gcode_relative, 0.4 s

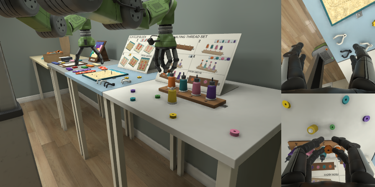R 500 -40 133, -1 -1 -100, 5 100 -1, 18, tips 19 -17 147, 18 17 147, -18 19 147, -18 -18 147. L 361 442 135, 0 0 -100, 86 -52 0, 126, tips 18 74 147, 18 -74 147, -18 -74 147, -18 74 147. Base. Camera -92 -604 297, 59 74 -32, 77 -63 -5

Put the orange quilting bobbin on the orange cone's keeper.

T1 G91 G1 X59.6 Y37.1 Z0.9 A0.0 B0.0 C0.0 S18.9
T1 M100 (middle) 0.0 -1.6 0.1
T2 G91 G1 X0.1 Y0.4 Z-0.2
